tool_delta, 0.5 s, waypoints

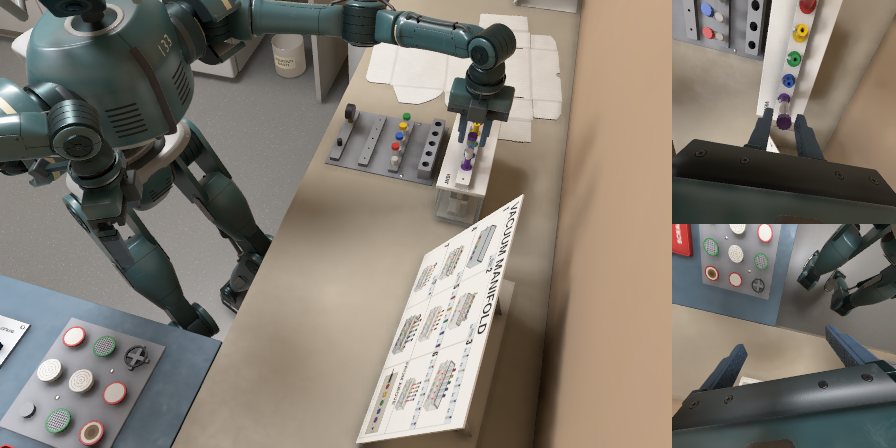R -356 684 529, -1 100 -1, -15 1 99, 110. L 240 772 805, 0 100 0, 95 0 -31, 31. Base. Camera 992, -3 79 61, 100 4 0

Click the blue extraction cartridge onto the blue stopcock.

R500500500 L503497474500500500500 B500500500
